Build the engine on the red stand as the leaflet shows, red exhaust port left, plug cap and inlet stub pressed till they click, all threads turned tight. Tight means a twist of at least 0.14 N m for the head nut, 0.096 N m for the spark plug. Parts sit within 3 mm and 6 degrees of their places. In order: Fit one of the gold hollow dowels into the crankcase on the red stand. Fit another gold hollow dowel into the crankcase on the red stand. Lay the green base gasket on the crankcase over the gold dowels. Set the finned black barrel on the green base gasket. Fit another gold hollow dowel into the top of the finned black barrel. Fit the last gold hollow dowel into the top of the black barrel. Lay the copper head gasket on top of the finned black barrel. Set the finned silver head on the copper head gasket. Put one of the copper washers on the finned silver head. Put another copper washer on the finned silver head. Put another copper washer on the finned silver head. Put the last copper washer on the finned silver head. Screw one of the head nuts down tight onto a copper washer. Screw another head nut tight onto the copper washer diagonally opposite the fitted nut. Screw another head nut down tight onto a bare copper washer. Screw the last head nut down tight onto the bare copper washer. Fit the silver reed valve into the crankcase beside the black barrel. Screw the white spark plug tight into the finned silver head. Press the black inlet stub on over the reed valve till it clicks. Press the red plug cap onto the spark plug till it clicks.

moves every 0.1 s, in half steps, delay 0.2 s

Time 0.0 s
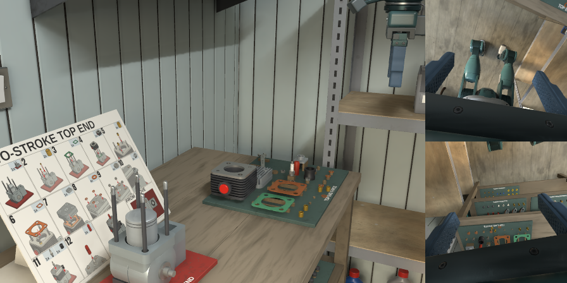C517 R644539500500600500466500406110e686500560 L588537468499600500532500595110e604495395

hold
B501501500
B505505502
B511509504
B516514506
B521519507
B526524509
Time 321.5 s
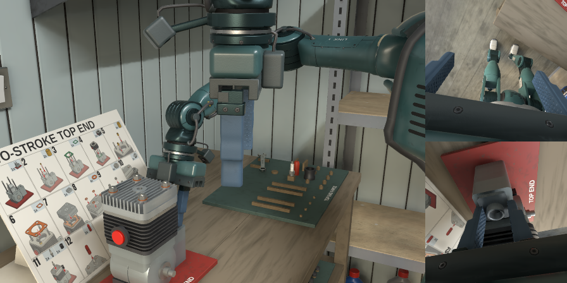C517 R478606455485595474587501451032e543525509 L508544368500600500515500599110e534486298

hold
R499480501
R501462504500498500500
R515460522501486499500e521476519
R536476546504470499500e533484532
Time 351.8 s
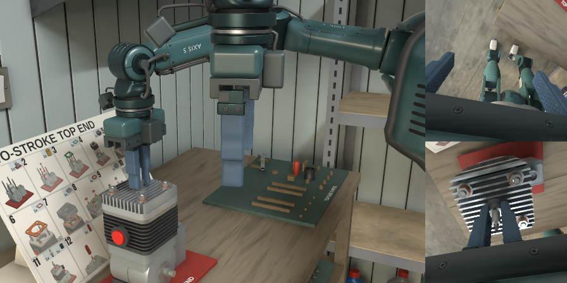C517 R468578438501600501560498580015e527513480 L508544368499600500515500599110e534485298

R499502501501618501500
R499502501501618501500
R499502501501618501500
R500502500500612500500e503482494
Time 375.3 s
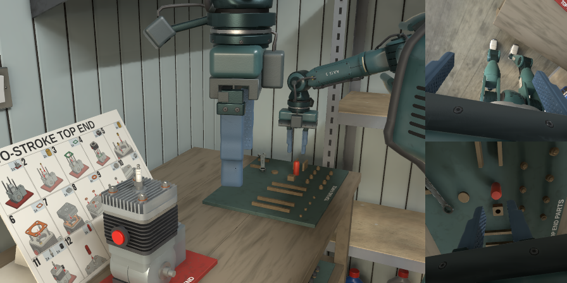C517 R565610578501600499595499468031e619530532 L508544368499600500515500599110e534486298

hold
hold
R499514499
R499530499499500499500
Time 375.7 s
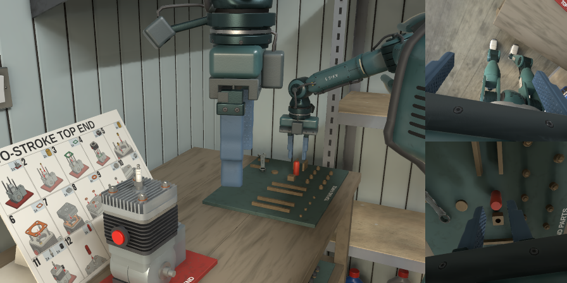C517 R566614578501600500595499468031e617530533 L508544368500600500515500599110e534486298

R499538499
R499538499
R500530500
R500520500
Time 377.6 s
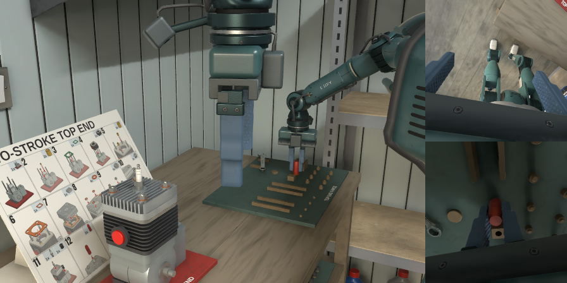C517 R565624578501600499595499468017e611529534 L508544368500600500515500599110e534486298

R453464434
R443462417500498500500
R434458405
R432458399499498501500
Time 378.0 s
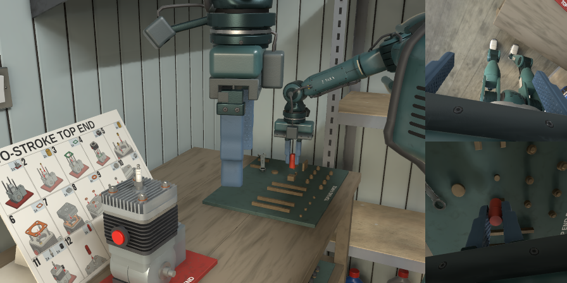C517 R560615570501600500595499468017e617529533 L508544368500600500515500599110e534486298

R430456398
R430456398
R429456396499498499500
R430456398
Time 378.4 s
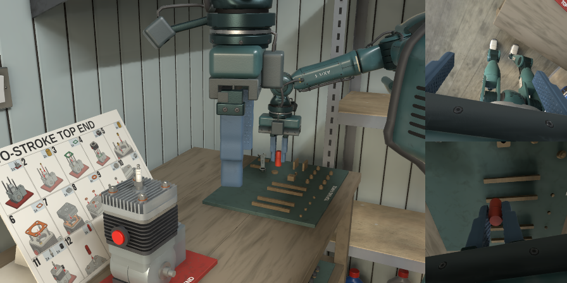C517 R547607552501600500595499469017e615528533 L508544368500600500515500599110e534486298

R430456398497498500500
R430456398499498501500
R430458398e418478495
R430458398e411470491
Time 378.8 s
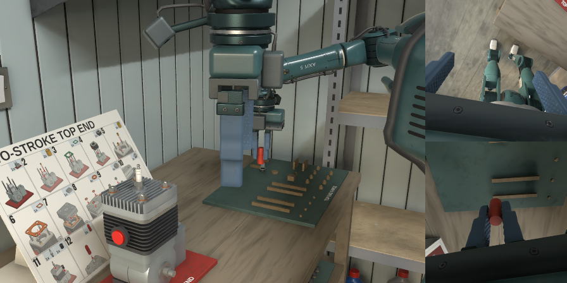C517 R532597530501600500595499470017e603526535 L508544368500600500515500599110e534486298

R432456399500498500500
R432456399
R430456398497498500500
R429456399
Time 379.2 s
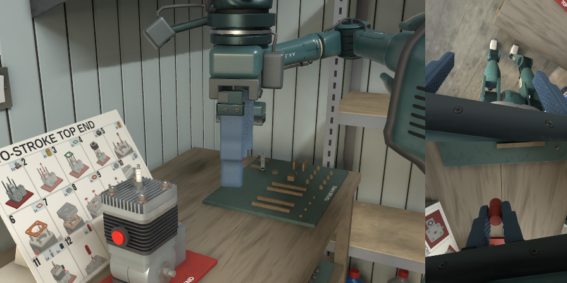C517 R515587506500600500596500471017e584521533 L508544368500600500515500599110e534486298

R429456399500498500500
R430456398500498500500
R430458398e411468433
R430458401499498501500e416464423
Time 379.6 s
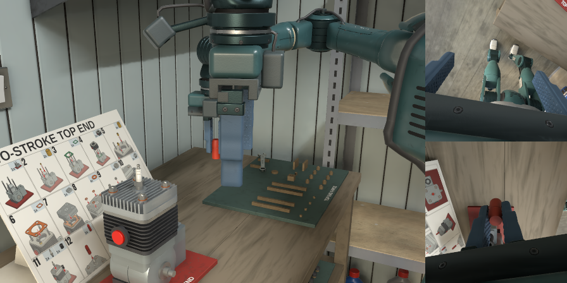C517 R500577484501600500596499472017e562515524 L508544369499600500515500599110e534486298

R430456401e423466416
R430456401
R430458401
R434462405501498501500
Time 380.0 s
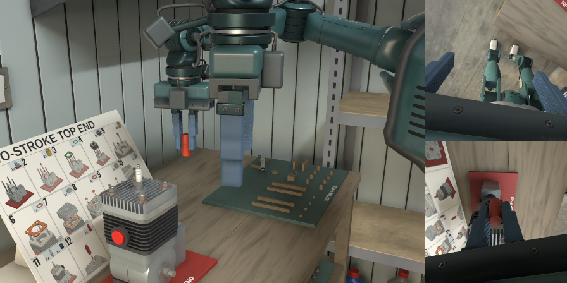C517 R485568462501600500596499473017e544508508 L508544368499600500515500599110e534486298

R444470418
R454482434499498501500
R471504461
R488520484
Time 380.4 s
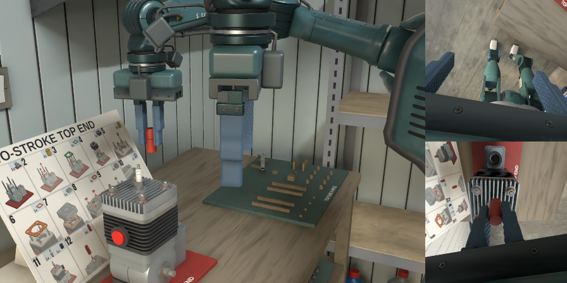C517 R471560443500600500597500474017e531506487 L508544368500600500515500599110e534486298

R497518497
R499508499
hold
hold
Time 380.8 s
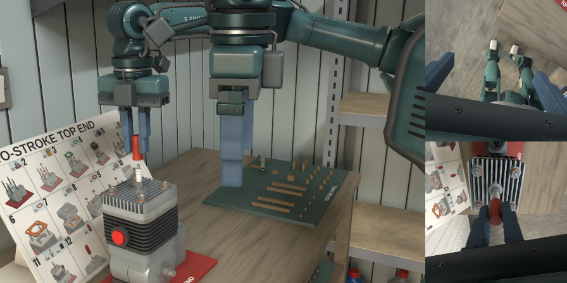C517 R467562437500600499597500475017e529508481 L508544369500600500515500599110e534486298

R501504501
R501510501503500500500
R501512501
R500512500
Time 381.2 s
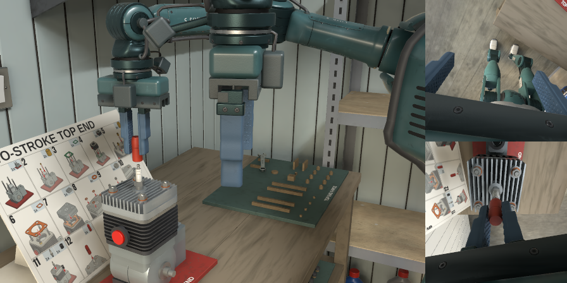C517 R467562437500600499597500475017e529508481 L508544368500600500515500599110e534486298

R500512500
R500514500
R500512500
R500512500
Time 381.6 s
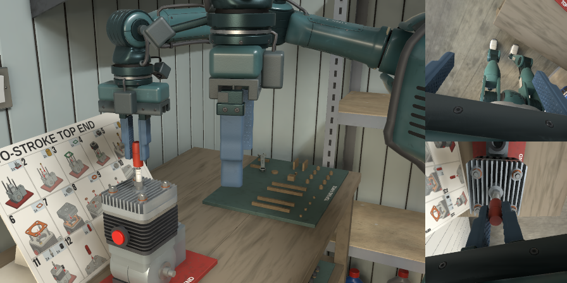C517 R467565437500600500597500475017e528509481 L508544368500600500515500599110e534486298

hold
hold
hold
R500508500
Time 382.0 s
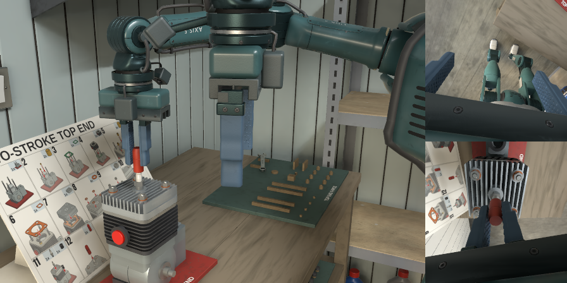C517 R467567437500600500597500475017e528510481 L508544368500600500515500599110e534486298

R500516500
R500518500
R500516500
R500514500
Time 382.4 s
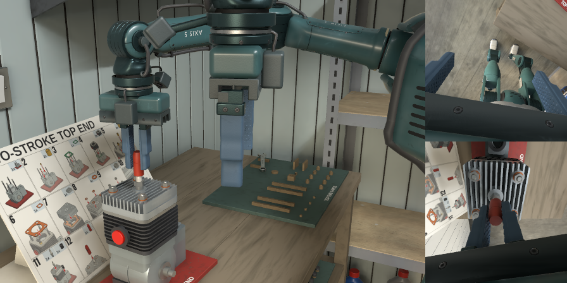C517 R467569437500600500597500475017e528511481 L508544368500600500515500599110e534486298

R500518500
R500522500
R500528500
R500532500
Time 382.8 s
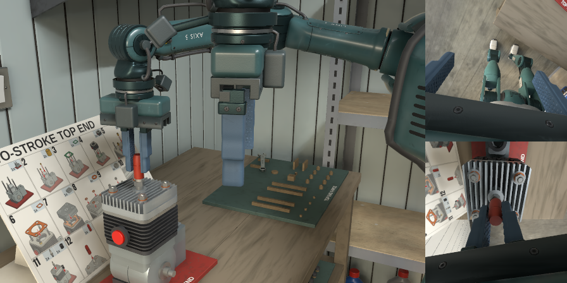C517 R467570437499600501597501475017e528511481 L508544368499600500515500599110e534486298

R500536500
R500538500
hold
hold
R500530500
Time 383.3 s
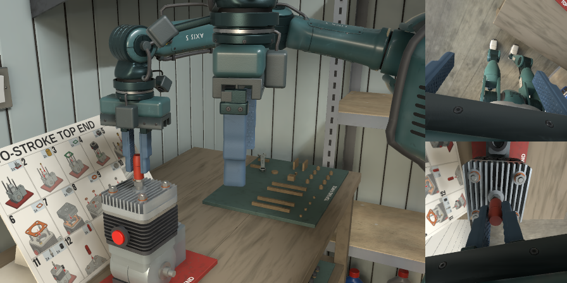C517 R467570437499600500597501474017e528512481 L509544368499600500515500599110e534486298

R500522500
R500514500
R500508500
R500502500
R500498500
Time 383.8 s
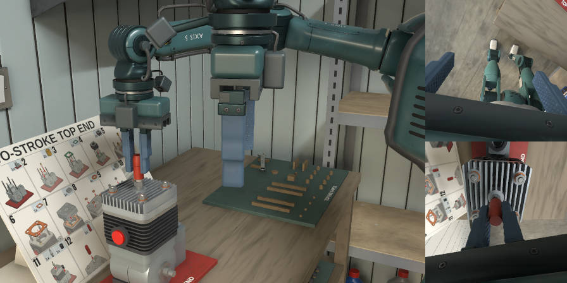C517 R467571437499600500597501475017e528512481 L508544368499600500515500599110e534486298

R500496500
hold
hold
R500496500500500500512
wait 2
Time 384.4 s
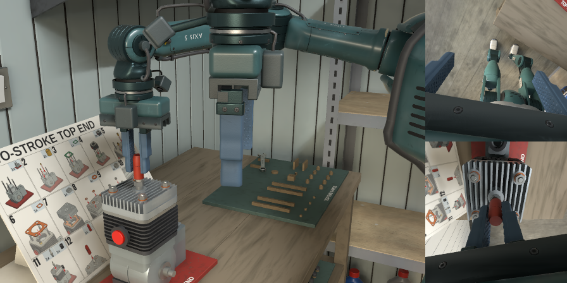C517 R467571437500600500597501475017e528512481 L508544368500600500515500599110e534486298

hold
R500492500
R500474500
R503456500
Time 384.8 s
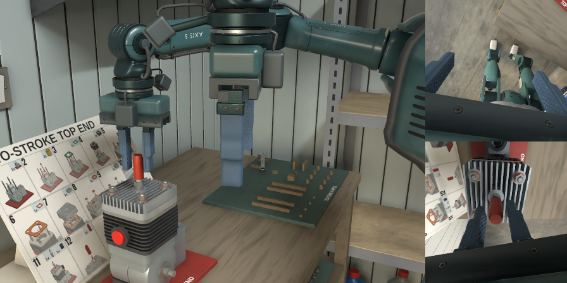C517 R467570437499600500597501475029e528511481 L508544368500600500515500599110e534486298

R507448502
R525452503500500500512
R552466508
R576476513500500497524
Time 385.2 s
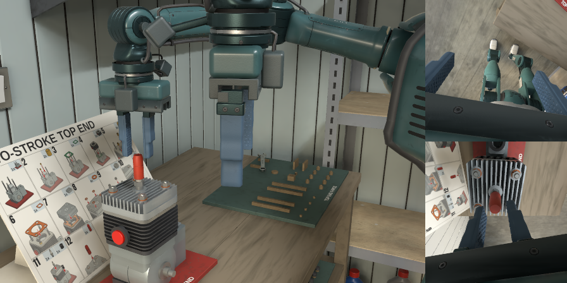C517 R468562437499600500597501475029e529507481 L508544368500600500515500599110e534486298

R590480516
R594480515500500500518
R596480514e547474558
R589482512499500499513
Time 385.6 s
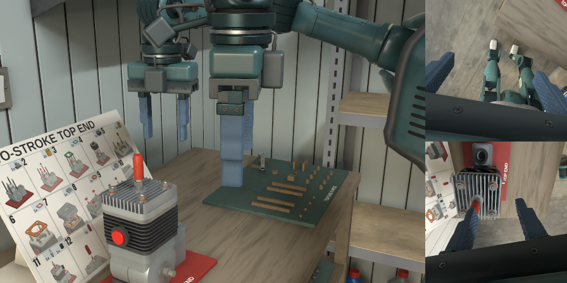C517 R482556440500600500597500475054e535502492 L508544368500600500515500599110e534486298

R578486512500500497500
R562488510500500497505
R542492507
R525496503
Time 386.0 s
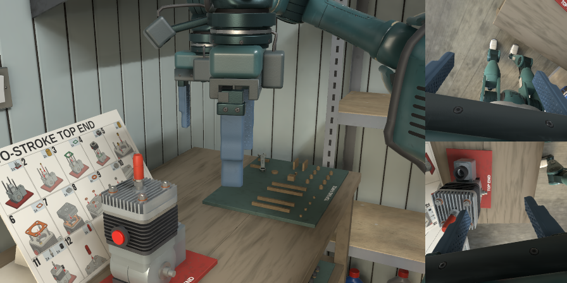C517 R500552442499600500597501475076e544498503 L508544368500600500515500599110e534486298

R511498500
hold
hold
hold
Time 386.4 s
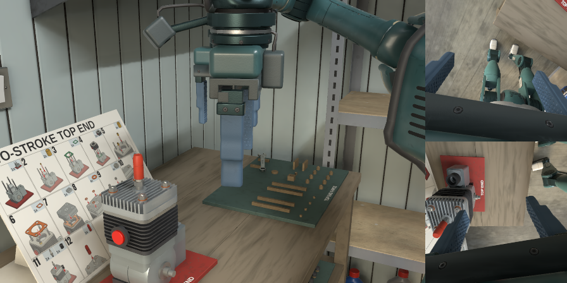C517 R507551443500600500597500475080e547497506 L508544368500600500515500599110e534486298

hold
hold
hold
hold
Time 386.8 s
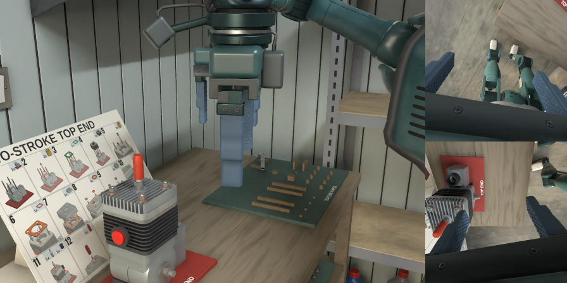C517 R507551443500600500597500475080e547497506 L508544368500600500515500599110e534486298

hold
hold
hold
hold
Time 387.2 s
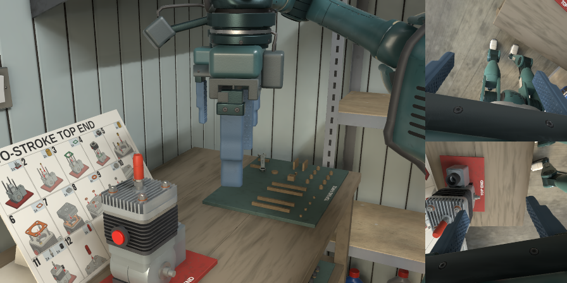C517 R507551443500600500597500475080e547497506 L508544368500600500515500599110e534486298

done
